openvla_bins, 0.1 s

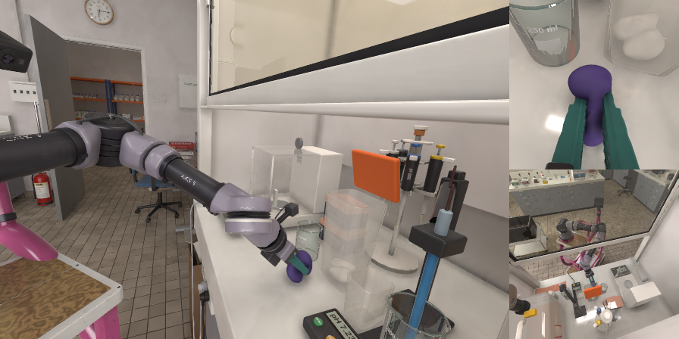R 117 249 581, 53 65 54, 54 24 -81, 14. Camera 404, 6 -97 -24

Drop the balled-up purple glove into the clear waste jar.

129 115 124 133 133 122 22
